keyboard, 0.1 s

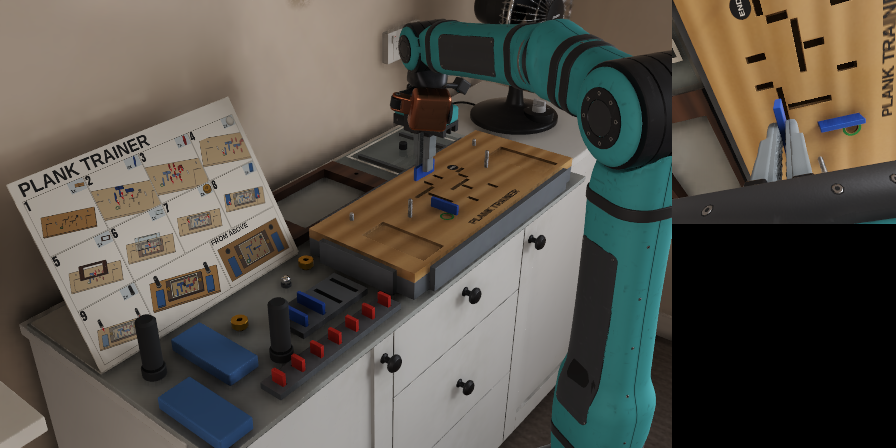R 145 666 1359, 0 100 0, 75 0 -66, 6. Camera 792, -1 50 86, 100 3 0

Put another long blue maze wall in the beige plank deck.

> f6 x6
